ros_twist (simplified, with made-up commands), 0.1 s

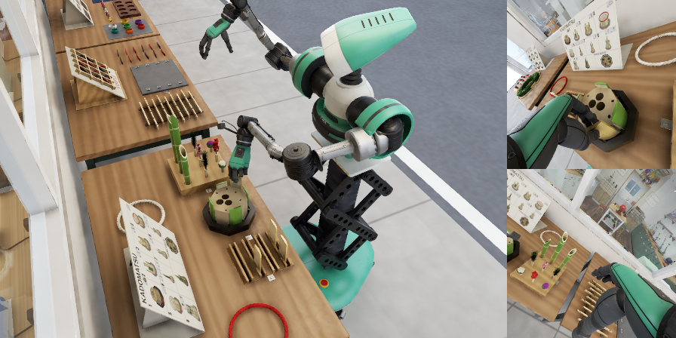R 323 -501 468, 0 0 -100, 100 0 0, 96, tips 15 -12 123, 21 106 124, 4 106 125, -13 107 122, -28 104 102. L 424 -103 146, 2 -2 -100, -67 -74 0, 4, tips 14 -36 124, 23 -54 126, 6 -56 125, -10 -42 56, -22 -42 51. Base. Camera 846 971 1241, -31 -67 -67, -91 42 0

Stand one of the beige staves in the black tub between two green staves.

right_twist: {linear: {x: 0.000, y: 0.000, z: 0.000}, angular: {x: 0.00, y: 0.00, z: 0.00}}
right_gripper: {position: 0.096}
right_thumb: {thumb_x: 0.000, thumb_y: 0.000, thumb_z: 0.000}
right_index: {index_x: 0.000, index_y: 0.000, index_z: 0.000}
right_middle: {middle_x: 0.000, middle_y: 0.000, middle_z: 0.000}
right_ring: {ring_x: 0.000, ring_y: 0.000, ring_z: 0.000}
right_little: {little_x: 0.000, little_y: 0.000, little_z: 0.000}
left_twist: {linear: {x: 0.009, y: 0.003, z: -0.064}, angular: {x: 0.00, y: 0.00, z: 0.00}}
left_gripper: {position: 0.000}
left_thumb: {thumb_x: 0.000, thumb_y: 0.000, thumb_z: 0.000}
left_index: {index_x: 0.000, index_y: 0.000, index_z: 0.000}
left_middle: {middle_x: 0.000, middle_y: 0.000, middle_z: 0.000}
left_ring: {ring_x: 0.000, ring_y: 0.000, ring_z: 0.000}
left_little: {little_x: 0.000, little_y: 0.000, little_z: 0.000}
cmd_vel: {linear: {x: 0.000, y: 0.000}, angular: {z: 0.00}}
